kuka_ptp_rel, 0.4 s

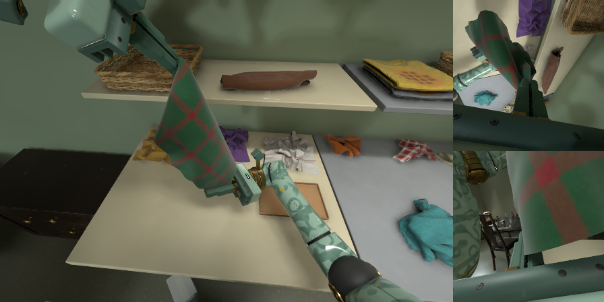R joints 32 2 -31 72 150 -109 -50, 372 75 1011, -48 86 18, 87 49 -1, 2. L joints 113 45 -59 124 131 -113 24, 406 124 1318, 54 -34 -77, 82 1 57, 2. Torso joints 372. Base. Head 6 46. Camera 135 8 1410, 69 7 -72, 10 -99 0

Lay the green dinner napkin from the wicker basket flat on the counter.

R: PTP_REL {A1 -1.74, A2 3.71, A3 1.47, A4 9.65, A5 -4.15, A6 4.92, A7 3.75}
R: GRIP(2.1)
L: PTP_REL {A1 -4.34, A2 4.42, A3 3.95, A4 -0.07, A5 2.14, A6 2.34, A7 -5.25}
L: GRIP(3.0)
SET_torso({t1 -4.4})
